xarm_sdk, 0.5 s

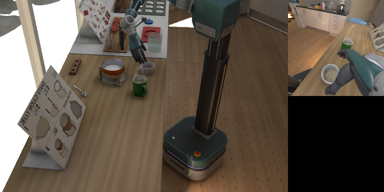R 297 -253 113, -33 37 -87, 72 69 2, 96, tips 15 -20 119, 21 114 120, 4 114 121, -13 115 117, -28 112 97. Base. Camera 1513 922 1168, -56 -54 -63, -70 71 2
arm.set_servo_cartesian([297.3, -253.1, 113.0, 178.5, -29.7, 134.5])
arm.set_gripper_position(850)
arm.move_thumb(15.1, -19.8, 118.6)
arm.move_index(21.3, 113.5, 119.6)
arm.move_middle(3.9, 113.9, 121.0)
arm.move_ring(-12.5, 114.9, 117.2)
arm.move_little(-27.7, 111.9, 96.6)
base.move(0.0, 0.0, 0.0)

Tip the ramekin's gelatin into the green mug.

arm.set_servo_cartesian([300.0, -250.4, 84.4, 180.0, -31.8, 141.1])
arm.move_thumb(15.4, -19.7, 118.0)
arm.move_index(21.2, 113.7, 119.5)
arm.move_middle(3.9, 114.1, 120.9)
arm.move_ring(-12.6, 114.8, 117.3)
arm.move_little(-27.6, 111.9, 96.5)
